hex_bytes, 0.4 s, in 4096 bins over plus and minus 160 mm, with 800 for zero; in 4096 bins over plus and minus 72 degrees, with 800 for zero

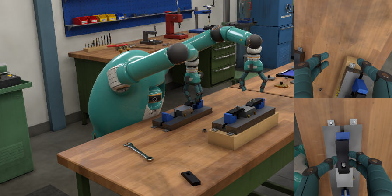R 206 580 1889, 1 100 1, 71 0 -70, 25, tips 0 -21 145, 12 21 147, -12 21 146. L 500 523 1832, 0 100 0, 85 0 -52, 70, tips 0 44 145, 12 -43 147, -12 -44 146. Base. Camera 665, -1 28 96, 100 5 0

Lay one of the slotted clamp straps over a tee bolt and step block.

80E801839800800800EC68007CA82080081D81080081180A8008008008008008007C28007BD80080083D80180082F800800800800
